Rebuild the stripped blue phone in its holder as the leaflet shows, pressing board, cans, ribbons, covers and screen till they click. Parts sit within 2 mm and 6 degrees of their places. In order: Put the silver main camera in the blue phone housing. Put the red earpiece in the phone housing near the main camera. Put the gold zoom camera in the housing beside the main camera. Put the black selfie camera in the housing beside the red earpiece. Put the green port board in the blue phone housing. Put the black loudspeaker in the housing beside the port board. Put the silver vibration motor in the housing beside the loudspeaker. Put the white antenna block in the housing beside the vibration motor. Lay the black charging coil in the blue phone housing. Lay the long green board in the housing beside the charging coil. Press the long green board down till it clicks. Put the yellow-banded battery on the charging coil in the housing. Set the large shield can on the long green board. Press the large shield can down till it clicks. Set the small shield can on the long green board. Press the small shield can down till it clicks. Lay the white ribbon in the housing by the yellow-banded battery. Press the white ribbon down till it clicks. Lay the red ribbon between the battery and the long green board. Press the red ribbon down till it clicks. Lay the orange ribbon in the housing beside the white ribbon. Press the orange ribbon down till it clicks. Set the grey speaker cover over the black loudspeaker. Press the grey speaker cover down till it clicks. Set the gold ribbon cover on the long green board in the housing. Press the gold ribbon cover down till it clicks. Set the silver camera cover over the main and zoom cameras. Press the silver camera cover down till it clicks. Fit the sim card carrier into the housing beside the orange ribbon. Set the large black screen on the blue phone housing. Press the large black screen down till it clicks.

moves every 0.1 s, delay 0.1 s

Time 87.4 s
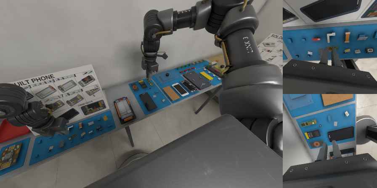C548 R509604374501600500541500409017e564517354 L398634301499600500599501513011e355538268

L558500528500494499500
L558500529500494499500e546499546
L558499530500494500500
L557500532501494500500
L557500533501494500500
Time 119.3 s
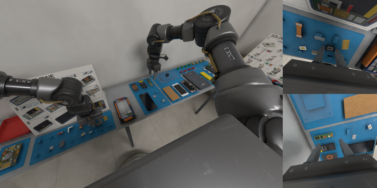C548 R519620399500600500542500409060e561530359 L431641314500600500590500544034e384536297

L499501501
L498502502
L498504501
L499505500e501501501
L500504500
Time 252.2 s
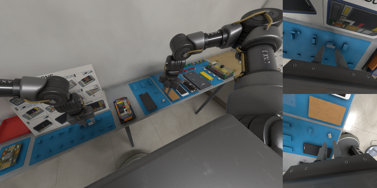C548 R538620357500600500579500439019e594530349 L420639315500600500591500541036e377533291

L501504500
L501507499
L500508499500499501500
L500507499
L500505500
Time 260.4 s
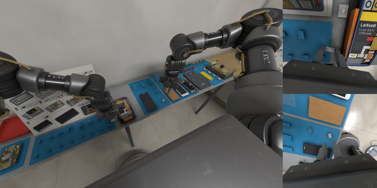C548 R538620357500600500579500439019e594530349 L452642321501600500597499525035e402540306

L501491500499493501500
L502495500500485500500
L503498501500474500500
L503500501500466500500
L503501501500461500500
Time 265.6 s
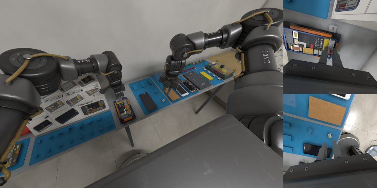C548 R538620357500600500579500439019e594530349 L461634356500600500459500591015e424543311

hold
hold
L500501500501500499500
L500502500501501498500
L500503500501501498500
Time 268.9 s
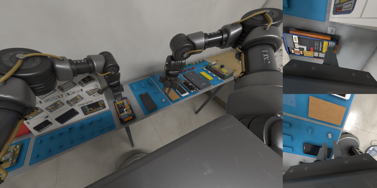C548 R538620357500600500579500439019e594530349 L457634353500600500468500595000e419542310

L499502499
L501504500
L500505500
L500504500
hold
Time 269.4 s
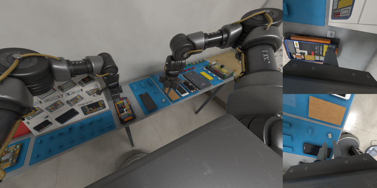C548 R538620357500600500579500439019e594530349 L457636353500600500469500595000e418543310

hold
L500501500500496500500
L500501500500492500500e501498500
L500501500500490500500
L500501499500490501500
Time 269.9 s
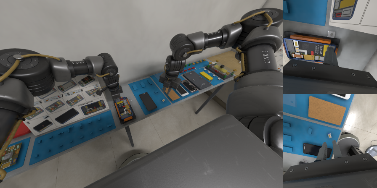C548 R538620357500600500579500439019e594530349 L457636353500600500465500594000e418543310

L500502499500490500500
L501502499500490500500
L500501500500493500500
hold
L500499499
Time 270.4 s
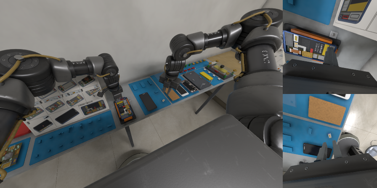C548 R538620357500600500579500439019e594530350 L457636353500600500450500587000e419544310

L501496500
L506494504
L512494507
L511496506
hold
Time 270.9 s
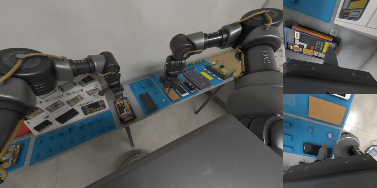C548 R538620357500600500579500439019e594530349 L460634354500600500450500587000e423543311

hold
hold
hold
hold
L497500498
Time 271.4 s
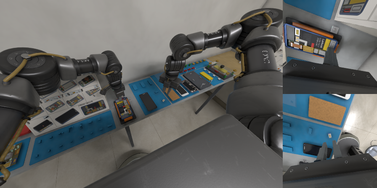C548 R538620357500600500579500439019e594530349 L461634354500600500450500587000e423543311

L493500496
L490500495
L490500495
L494503497
L497506499
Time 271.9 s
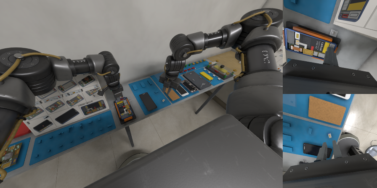C548 R538620357500600500579500439019e594530349 L457634353500600500450500587000e418543310

L500509500
L500508500
L500508499
L500508499
L500510499
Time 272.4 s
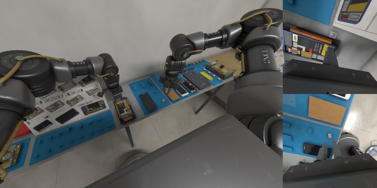C548 R538620357500600500579500439019e594530350 L457636353500600501450499587000e418544311

L500511499
hold
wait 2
R500505502 L500506499
R501510503 L500499498
R502521505 L499485496
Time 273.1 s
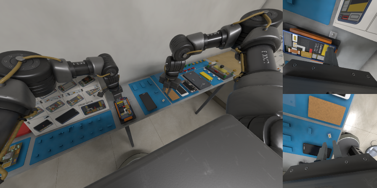C548 R538622357500600500579500439019e594531350 L457636353500600501450499587000e418544311

R503530506 L498470491499500500540
R504536505 L491460481500501500540e480465490
R505536504 L483464469500502500540e468460484
R503528504 L469475460500502500540e454467479
R502518503 L460487455499502499532e446481476
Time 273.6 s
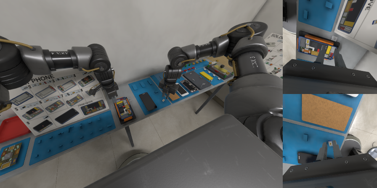C548 R539637360500600499579499439019e593541352 L450621342500600501452499588042e406530305

R500508501 L453495454499502499500e442491473
R500503500 L450499455499502500500e443495470
L449500456499503500500e446496467
L449501457499503500500
L449501458
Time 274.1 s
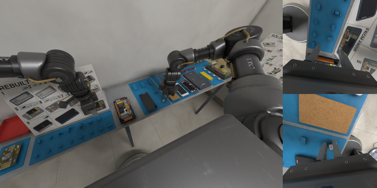C548 R540639360500600500579500439019e593542352 L429620323500600500455500589060e384527294

L450500458500502500500
L452500460500502501500
L459500464499502501500e466498460
L471500474499502500500
L482500483
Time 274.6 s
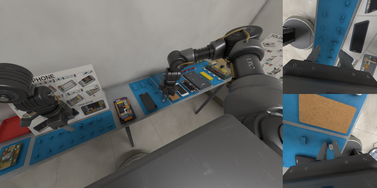C548 R540639360500600500579500439019e593542353 L405620304500600500459500591060e360527271

L492500492
hold
hold
hold
hold
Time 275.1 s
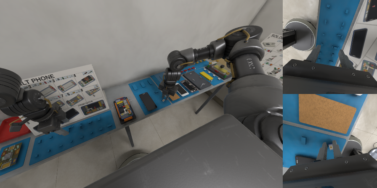C548 R540639360500600500579500439019e593542352 L403620302500600500459500591060e358527268

hold
R500501500
R500502500
R500504500
R500505500
R500504500
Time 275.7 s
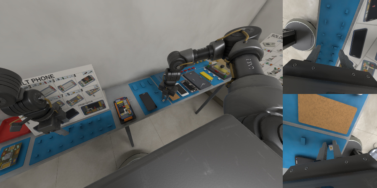C548 R540641360500600500579500439019e593543353 L403620302500600500459500591060e358527269

R500502500
R500501500
R500501500500501500491
hold
hold
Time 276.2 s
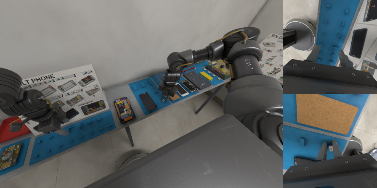C548 R540641360500600500578500438014e593543353 L403620302500600500459500591060e358527269

hold
hold
R500499499500500500497
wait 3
R500495499
R497490498
R488488495500501500500
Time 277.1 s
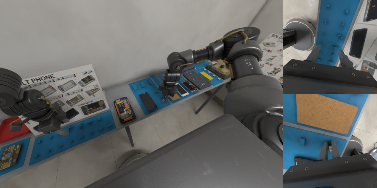C549 R540640360500600500578500438012e593542352 L403620302500600500459500591060e358527268

R477491490500502500500
R462495484500504500500e464493513
R451498479500505500500e450494515
R444499476500506500500e441496515
R442500474500507500500e437500512
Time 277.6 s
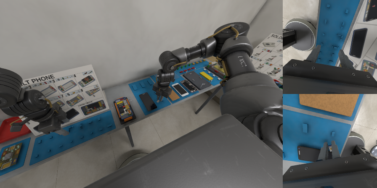C548 R526637355500600500575500434012e580540357 L403620302500600500459500591060e358527269

R441499474500507501500e436500508
R443501474500507500500e436501504
R446500476500506500500e440501500
R452500479500505500500e448502497
R464499484500504501500e463502496
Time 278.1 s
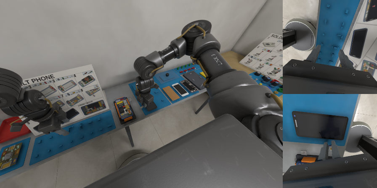C548 R496637342500600500567500426012e544540360 L403620302500600500459500591060e358527269

R478500490e478501497
R490500496
R497500499
L500500500
hold
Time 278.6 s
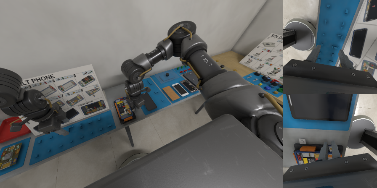C548 R488637338500600500565500424012e538540360 L403620302500600500459500591060e358527269

hold
R500500500
R499500501
R498500501
R498500500
R498500499
hold
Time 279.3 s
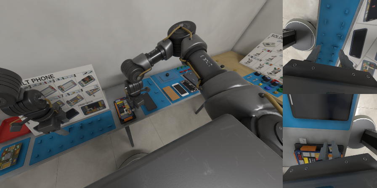C548 R487637339500600500565500424012e537540360 L403620302500600500459500591060e358527269

R499500499500501500500
R499500499
R499500499500503500500
R499500499500506500500
R500500499500509500500
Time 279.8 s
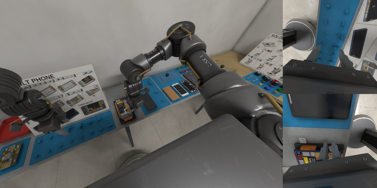C548 R486637338500600500563500422012e536541360 L403620302500600500459500591060e358527269

R500500498500511500500
R501499497500512500500
R501499496500513500500
R500500496500511500500
R499500497500509500500
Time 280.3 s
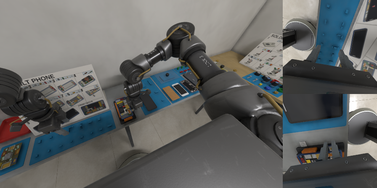C548 R487637337500600500546500411012e536542360 L403620302500600500459500591060e358527269

R497500497
R496500497500502500500
R496500497
R496500498
R495500498
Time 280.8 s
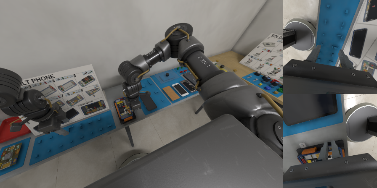C548 R485637336500600500541500409012e534542359 L403620302500600500459500591060e358527269

R495500498
R496500498
hold
hold
hold
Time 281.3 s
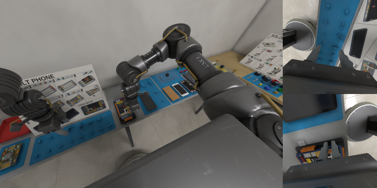C548 R483637335500600500541500409012e533542359 L403620302500600500459500591060e358527269

R500499500500500500506
hold
hold
R500500499
R501500500
R502500501
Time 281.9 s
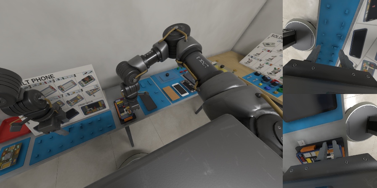C548 R483637335500600500541500409018e532542359 L403620302500600500459500591060e358527269

R504500502
R504500502
R504500502
R503500501
hold
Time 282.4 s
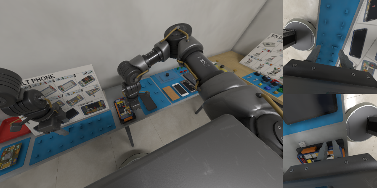C548 R485637336500600500541500409018e534542359 L403620302500600500459500591060e358527269

hold
R500500500500500500489
hold
hold
hold
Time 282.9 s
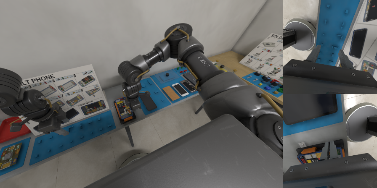C548 R485637336500600500541500409005e534542359 L403620302500600500459500591060e358527269

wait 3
R499500499
R497500499
R496500498
R496500498
R496500498
R497500499
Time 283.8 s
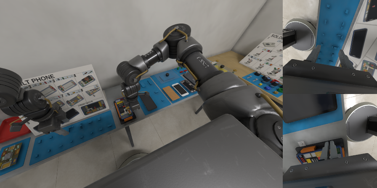C548 R483637335500600500541500409005e533542359 L403620302500600500459500591060e358527269

R498500499
R498500499
hold
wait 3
R500500499
R501500500
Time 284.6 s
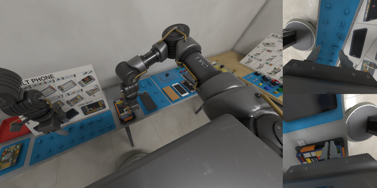C548 R483637335500600501541500409005e532542359 L403620302500600500459500591060e358527269

R502500501
R503500501
hold
R501500500
hold
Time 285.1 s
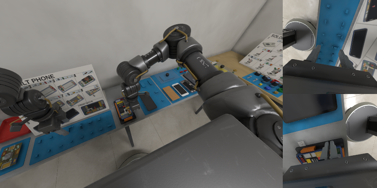C548 R484638335500600500541500409005e533542359 L403620302500600500459500591060e358527269

hold
R500494500
R501487501500499500540
R503484502500495500540e504484498
R506486505500489500540
R511492510500479500540
R517496515500469500540
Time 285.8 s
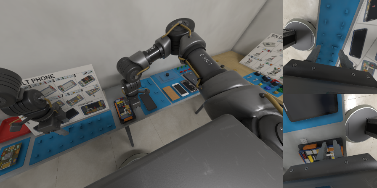C548 R485632336500600500547500412029e535537359 L403620302500600500459500591060e358527269

R522500519500461500536
R524500521500457500500
R524500521500455499500e527494502
R524500521500455499500e526493501
R524500521500455500500e527493500
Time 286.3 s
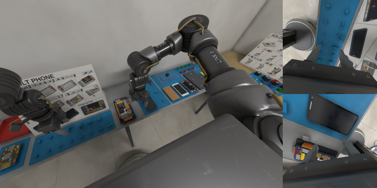C548 R496631346500600500593500464079e549535360 L403620302500600500459500591060e358527268

R524500520500456500500
R522500519500458500500
R520501517500463500500
R514509513500472500500
R509516508500483500500
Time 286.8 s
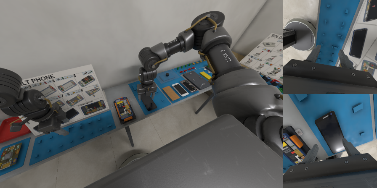C548 R506632354500600500597500526079e559534360 L403620302500600500459500591060e358527269

R504520503500492500500
R501517502
R500511500
hold
hold
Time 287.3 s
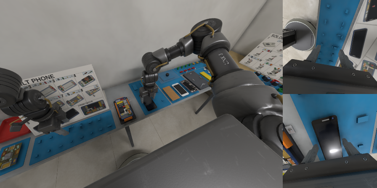C548 R508639356500600500591500541079e561539360 L403620302500600500459500591060e358527268

hold
hold
R500501500
R500502499
R500504499
R500504500
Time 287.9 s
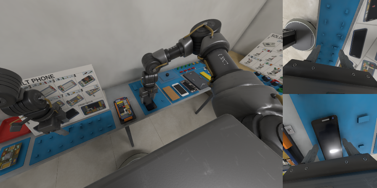C548 R508640356500600500591500541079e561540361 L403620302500600500459500591060e358527269

R500504500
R500502500
hold
hold
R500500500500500500490
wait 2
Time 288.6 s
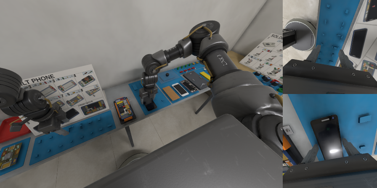C548 R508641356500600500591500541079e560541361 L403620302500600500459500591060e358527269

hold
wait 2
R499494499500500500496
R496488498e495488498
R485482493
R472482487
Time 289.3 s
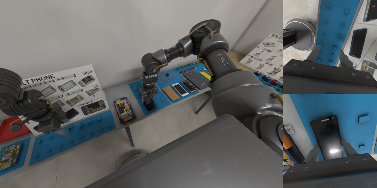C549 R507638356500600500591500541072e558537360 L403620302500600500459500591060e358527268

R457487480
R447495475
R444500473
R447500474
R460500481e457500490
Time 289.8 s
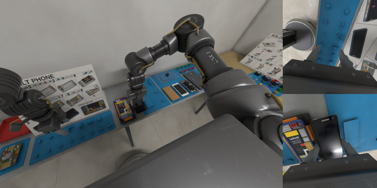C548 R485634346500600500591500541072e534536358 L403620302500600500459500591060e358527269

R474500488
R488500495
R496500498
hold
hold
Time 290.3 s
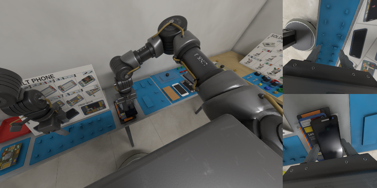C548 R475635341500600500591500541072e527536356 L403620302500600500459500591060e358527269

hold
R497499499
R492500499
R486500498
R483500498
